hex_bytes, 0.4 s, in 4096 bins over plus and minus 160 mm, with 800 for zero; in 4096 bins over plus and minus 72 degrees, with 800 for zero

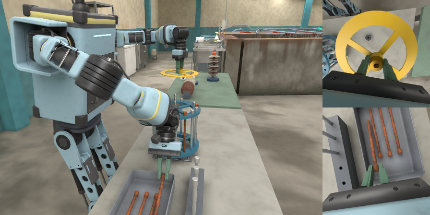R 1 496 665, -8 92 -39, -98 0 20, 15. L 105 246 1317, -1 100 1, 51 0 86, 37. Base. Camera 571, 0 34 94, 100 1 0

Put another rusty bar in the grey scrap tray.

724805A2D7FC6C17FDE66800800800800800800BF4800800800
